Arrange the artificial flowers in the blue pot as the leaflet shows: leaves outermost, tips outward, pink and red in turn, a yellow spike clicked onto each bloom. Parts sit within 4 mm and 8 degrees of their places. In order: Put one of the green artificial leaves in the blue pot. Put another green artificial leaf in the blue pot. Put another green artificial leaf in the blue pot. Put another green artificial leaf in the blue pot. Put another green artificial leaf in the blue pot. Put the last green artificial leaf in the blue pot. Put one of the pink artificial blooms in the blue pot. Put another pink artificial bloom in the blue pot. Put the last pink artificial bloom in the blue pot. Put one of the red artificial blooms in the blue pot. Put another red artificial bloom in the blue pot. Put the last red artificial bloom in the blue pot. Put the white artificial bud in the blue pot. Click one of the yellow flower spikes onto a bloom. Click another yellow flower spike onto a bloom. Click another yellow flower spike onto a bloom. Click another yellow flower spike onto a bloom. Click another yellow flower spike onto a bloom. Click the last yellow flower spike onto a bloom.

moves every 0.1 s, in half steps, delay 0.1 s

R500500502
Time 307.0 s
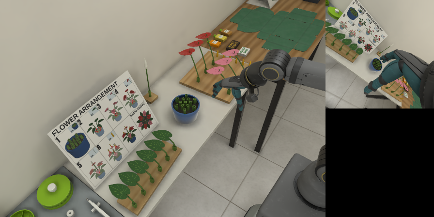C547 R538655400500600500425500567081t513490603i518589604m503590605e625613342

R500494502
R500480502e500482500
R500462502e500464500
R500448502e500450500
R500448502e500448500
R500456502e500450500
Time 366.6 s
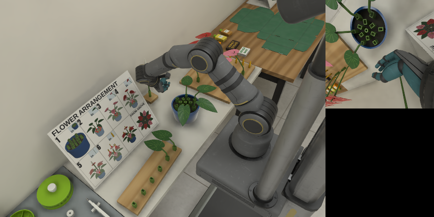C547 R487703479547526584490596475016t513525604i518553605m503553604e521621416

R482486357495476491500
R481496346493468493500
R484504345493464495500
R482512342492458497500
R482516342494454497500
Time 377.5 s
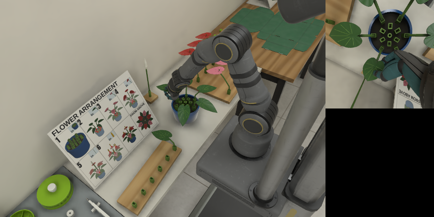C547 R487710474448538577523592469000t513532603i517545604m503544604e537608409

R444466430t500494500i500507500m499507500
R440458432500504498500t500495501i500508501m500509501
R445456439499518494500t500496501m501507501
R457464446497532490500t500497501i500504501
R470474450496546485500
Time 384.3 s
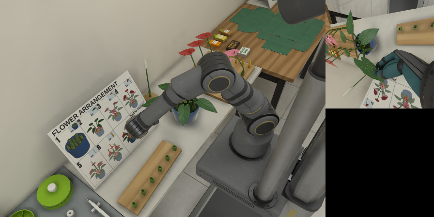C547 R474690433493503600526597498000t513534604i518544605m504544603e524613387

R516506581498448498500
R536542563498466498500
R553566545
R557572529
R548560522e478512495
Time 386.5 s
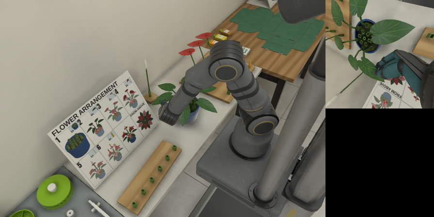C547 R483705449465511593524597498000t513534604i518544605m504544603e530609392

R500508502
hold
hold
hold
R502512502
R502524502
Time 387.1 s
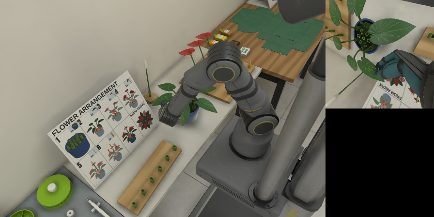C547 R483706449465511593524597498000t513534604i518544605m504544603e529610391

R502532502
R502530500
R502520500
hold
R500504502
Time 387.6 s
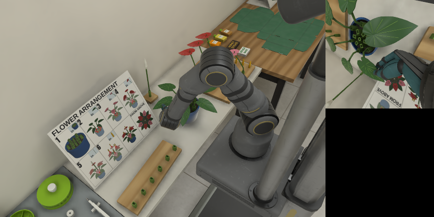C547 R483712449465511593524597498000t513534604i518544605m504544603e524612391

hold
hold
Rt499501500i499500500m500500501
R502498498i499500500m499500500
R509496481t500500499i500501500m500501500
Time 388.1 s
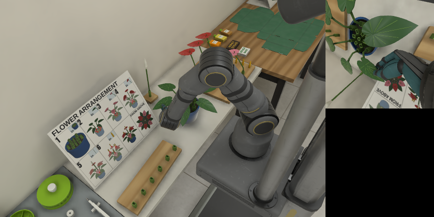C547 R483712449465511593524597498000t512532605i518544605m504544604e524613391

R513494461t500500499i501501500
R517488448t500498500i501502500m500502500
R517482444t500497500i500502500m500503500
R517472450t500492500i500508500m500508500
R513464459i500508500m500507501
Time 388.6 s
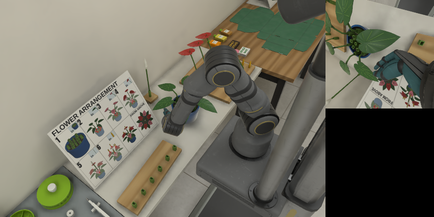C547 R486710440465511593524597498004t512531604i518546605m504547604e528610389

R511454475499504504500t500495500m500506501
R509448489499510508500
R510450503498524514500i499502501m499502501
R512456516497536522500
R515464524494548529500
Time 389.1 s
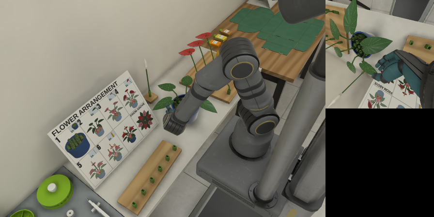C547 R489699436475510596516598495018t512525604i518555606m503555605e539605389

R518468531493556537500
R522472533493564541500
R522476533492568545500
R524480531492570545500
R524484529492570545500
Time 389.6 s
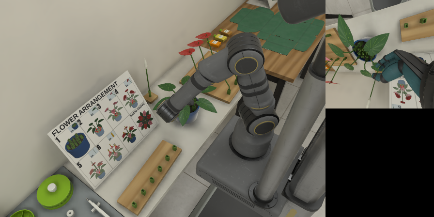C547 R495693442517514598482598489018t512524604i518555606m503555605e542604392

R524486529492570545500
R525490527492570545500
R527492526492570545500
R527494526492570545500
R529494524492572543500
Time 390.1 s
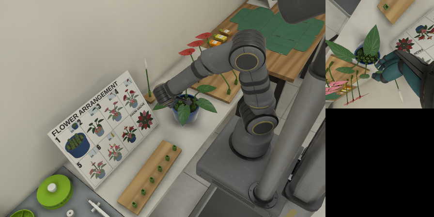C547 R502692447556532576448585503018t512524604i518555606m503555605e545603394

R527496524490572543500
R527496522490572543500
R528498520491572541500
R528498520491572541500
R528500518491572539500
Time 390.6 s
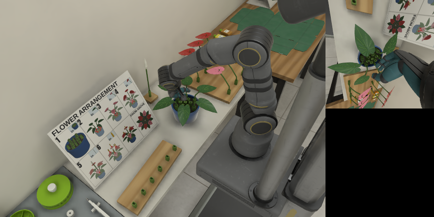C547 R509692450573557537432566532018t512524604i518555606m503555605e549602397

R528500518491574539500
R528500518491574537500
R528500518489574537500
R528500518489574535500
R528500518489576535500
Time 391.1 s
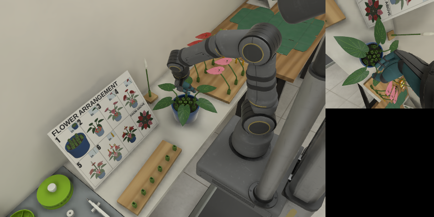C547 R514693452562578493442552563018t512524604i518555606m503555605e553601398

R526502517488576533500
R524502517488576533500
R524502519488576533500
R526500519488576531500
R526500519486578528500
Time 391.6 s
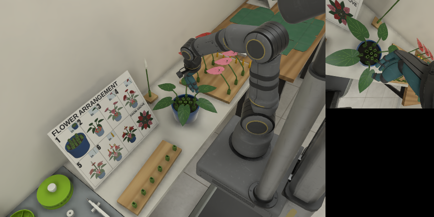C547 R518693454531587461470547583018t512524604i518555606m503555605e556601399

R528502520484578528500
R526502519484578528500
R528502520485578526500
R528502520485578526500
R527502522485578524500
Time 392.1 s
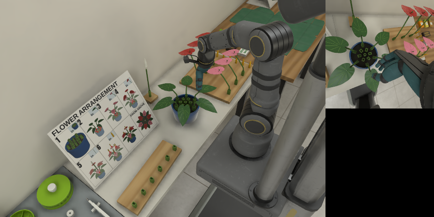C547 R522694458484583447509555583018t512524604i518555606m503555605e559601400

R527502522485578524500
R529504522483578524500
R531504522483578524500
R533506524481578522500
R535506525481578522500
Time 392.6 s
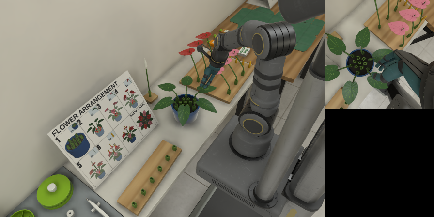C547 R527694463441570460541569560018t512524604i518555606m503555605e561601400

R537508523481578522500
R537508525483580520500
R539510525483580520500
R543512526483580520500
R545514528481578520500
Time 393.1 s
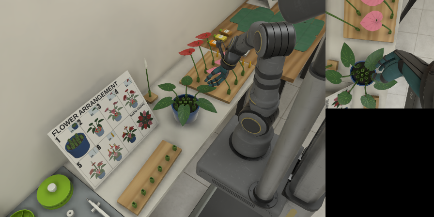C547 R536695470416554499553583516018t512524604i518555606m503555605e562601401

R547516530481578520500
R544518536483576520500
R543520540486574518500e470508528
R541524544488566517500e458512541
R537526545490554513500
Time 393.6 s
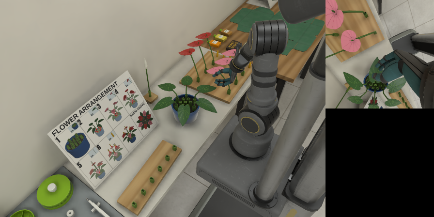C547 R545699478419544540538590479018t512524604i518555606m503555605e557602407

R526520536493536507500
hold
hold
hold
hold
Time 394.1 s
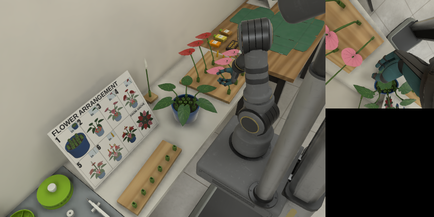C547 R549702483425542551531590471018t512524604i518555606m503555605e553604412

hold
R498500500
hold
R496500499
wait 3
R503514521500502500500
R507526541500504500500
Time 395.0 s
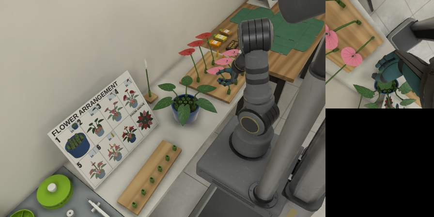C547 R548702483425542551531590471018t512524604i518555606m503555605e553604411

R508536562
R505536567
R504530565
R501524555
R500514534
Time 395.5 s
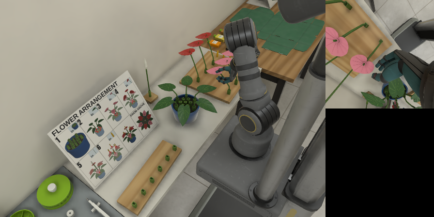C547 R550709496426543552531590470018t512524604i518555606m503555605e545613427

R498506516
hold
hold
hold
Rt501510500i500489499m500489499
hold
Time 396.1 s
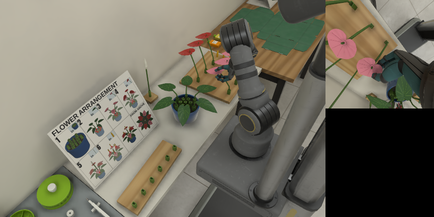C547 R549710499426542553531590470017t512525604i518555606m503555605e545614428

hold
Ri500496499
Rt500504499
Rt500506499i500497499m501499499
Rt500507498i500497498
Rt500508497i500496498m501498498
Rt500509496i499495497
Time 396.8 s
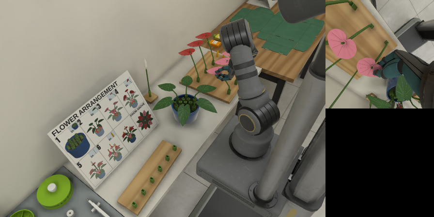C547 R549710499426542553531590470000t513534604i518544604m504544604e545614428

Rt500509496m500497498
Rt500510496i499494498m499497498
hold
hold
R500480500
R500462500
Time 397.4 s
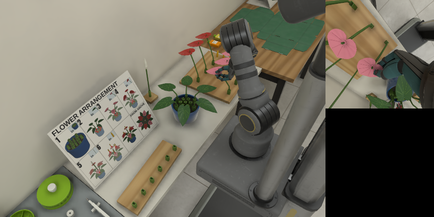C547 R550709499426542553531590470000t512534604i517544604m503544603e545614428

R500444502
R500436502
R500422502
R498406500
R493386495500496500500
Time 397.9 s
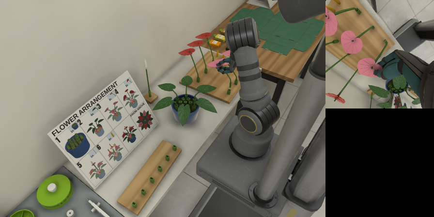C547 R550694499426542553531590470000t512534604i517544604m503544603e548608419

R483374488500488500500
R462382469498470498500
R436400447499450496500
R417428427497434494500
R406452415497424494500
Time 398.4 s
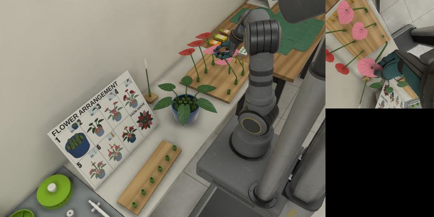C547 R540671490417544533539589478000t512534604i517544604m503544603e559601404

R403472411495418495500
R403486409494416497500
R405496407494416501500
R407504405494416501500
R407514405493416505500
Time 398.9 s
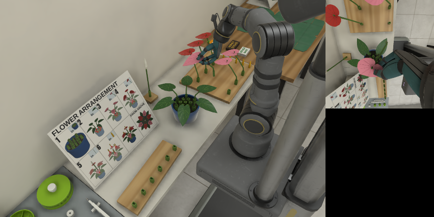C547 R522668471413547485547588500000t512534604i517544604m503544603e561601401

R409524408493418505500
R413540412495422509500
R420552419497428510500
R434560433497440510500
R450560451499454508500e442516513
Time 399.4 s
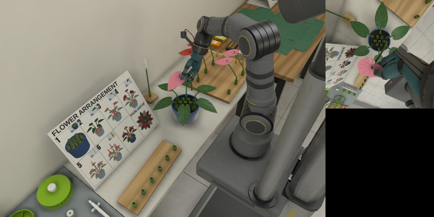C547 R502676449437541434535591523000t512534604i517544604m503544603e551602404

R469558472499474506500
R485552488499488504500
R497534496
R500518500
hold
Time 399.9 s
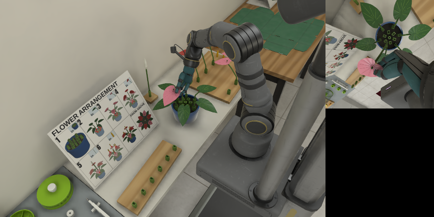C547 R499686444444539427529592527000t512534604i517544604m503544603e543605406

hold
hold
R500508500500506502500
R498514500499510504500
R498518500499510506500
R498516500
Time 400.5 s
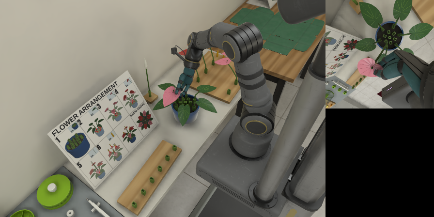C547 R499687444442539428529592526000t512534604i517544604m503544603e543605406

R500514500
R500512502
R502510502
R502510502
hold
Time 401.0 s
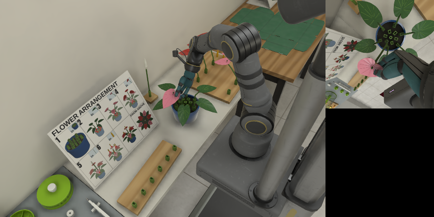C547 R498691444439537430528593525000t512534604i517544604m503544603e542605407

hold
hold
hold
R500512500
R500524502
R500532502
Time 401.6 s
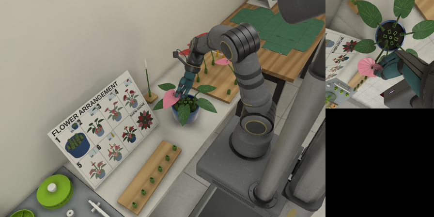C547 R499692444439537430528593525000t512534604i517544604m503544603e541606407

R500530502
R500520500
R500510500
hold
hold
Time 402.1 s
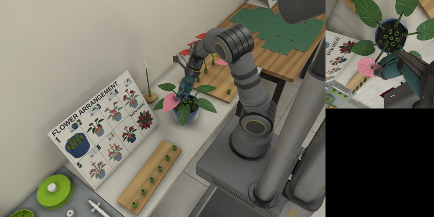C547 R498697444439537430528593525000t512534604i517544604m503544603e539607409

hold
Rt500501500i501500500m500500501
R504498502t500501500i500501500m500500501
R522492503t500499500m500501500
R542486501t500499500i499501500m500502499
R556480501t500498499i500502500m500503499
R558476501500502500500t500497500i500503500m500503500
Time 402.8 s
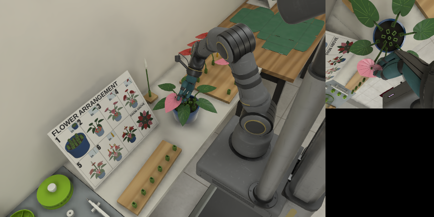C547 R503696444439538430528593525001t512532604i517546605m503546603e542606408

R550478506500508498500t500493500i500507500m500506501
R539484513500516498500i500507500m500506501
R533492526501530496500m500505501
R535500539501542496500t501497500m500503501
R543508554501556494500
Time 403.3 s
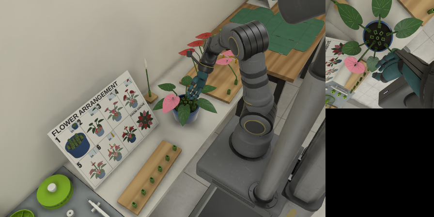C547 R512692447434538436531592523015t512526604i517553605m503553604e548604406

R554514567501568494500i500501501
R561518574503576492500
R566520579505580493500m501501500
R570520580507580493500
R572522582507580493500e495502509
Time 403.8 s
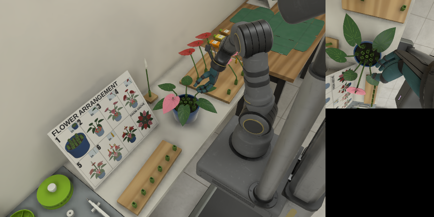C547 R524696464412543481543590503018t513524604i517555606m503554605e551603408

R576524582509580493500e488504515
R580524583509580493500
R586526586511582495500
R588528586510582497500
R590530584510580499500
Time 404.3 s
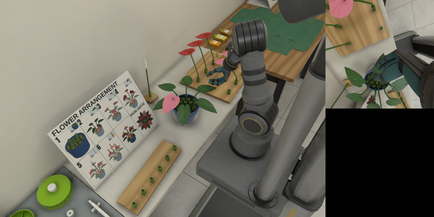C547 R541701483419546536542589483018t513524604i517555606m504555605e548605413

R588530584510574501500
R574528580508558501500
R557522574506540501500
R532514550504522501500
hold
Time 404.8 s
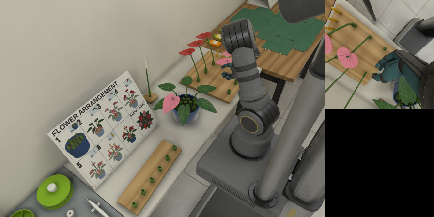C547 R557706500441542569531590471018t513524604i517555606m504555605e544611423

hold
hold
hold
R501504520
R507506539
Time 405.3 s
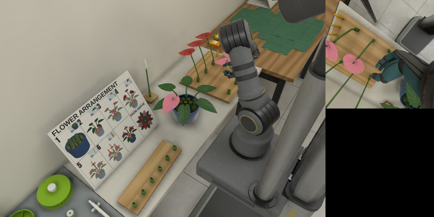C547 R559707503444542572530591471018t513524604i517555606m504555605e544612425

R509510556498500500500
R508512560
R505514555
R504512545
R502508529e493524521
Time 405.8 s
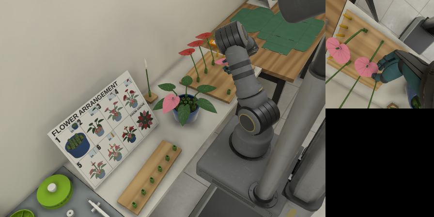C547 R561710515444542571530590470018t513524604i517555606m504555605e542620435

hold
hold
hold
Rt500505501i501494500m500493501
Rt501511500i500489499m500489499
hold
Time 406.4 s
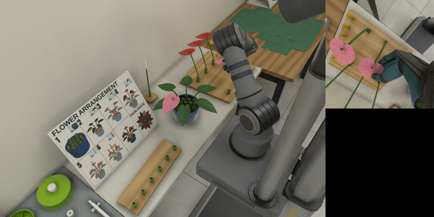C547 R561710517444542571530591470013t513526605i518552606m504552606e542622436

hold
hold
Rt499504499i500497499
Rt499505498i500496498m499498499
Rt499506497i501495497
Rt499507497i500495497m500497499
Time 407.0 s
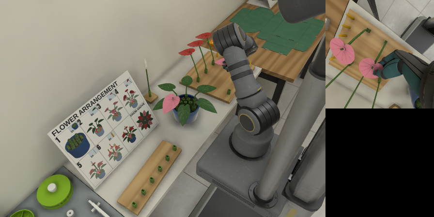C547 R561710517444542571530591470000t513534604i518544604m503544604e542622436

Rt500508496i500494497m501496498
Rt500509497i499494498
hold
hold
R500480500
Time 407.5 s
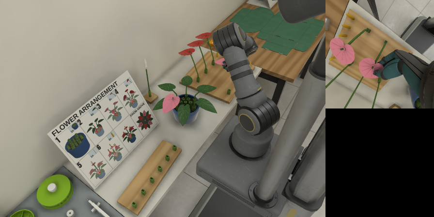C547 R561710517444542571530591470000t513534604i518544604m504544604e542622436

R500460500
R500442500
R498436500
R497432496500496500500
R496430485502488500500
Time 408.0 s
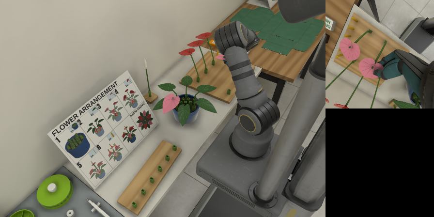C547 R561699517444542571530591470000t513534604i518544604m504544604e542617431

R491434463504470501500
R488442440504452499500
R486448418504434499500
R486450407504424497500
R488454402504418497500
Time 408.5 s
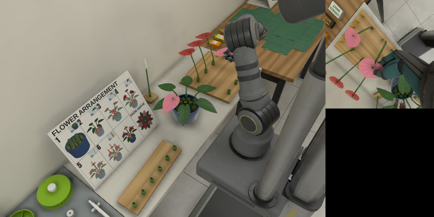C547 R558687503423541549539591485000t513534604i518544604m504544604e549608420

R488456402505416495500
R490460406505414495500
R489462410503414494500
R491466416501416494500
R488468422499416494500
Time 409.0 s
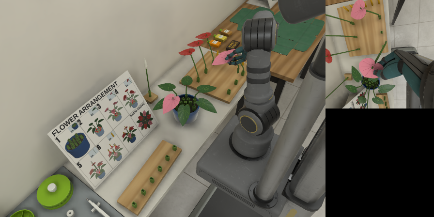C547 R556678481410544497543589515000t513534604i518544604m504544604e557603410

R489470428499416494500
R488470434499414494500
R487470442499414494500
R487472448497416494500
R486472454497416494500
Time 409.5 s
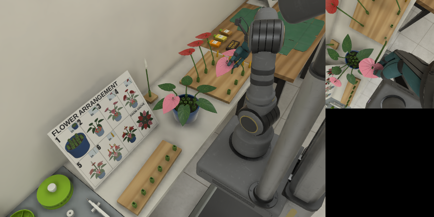C547 R554672465431548446531587538000t513534604i518544604m504544604e559602407

R485474460495418493500
R484474468495420493500
R483476474495422493500
R480478481497428494500
R480480485497434496500
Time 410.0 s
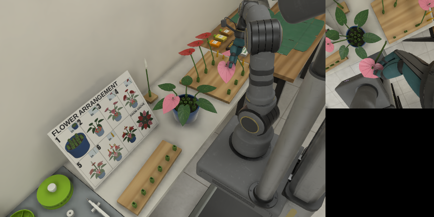C547 R552667457476549416510587548000t513534604i518544604m504544604e556602407

R479484491495440495500
R476484495495442495500
R472486498495440495500
R466486502494434497500e467508508
R455486504494428497500
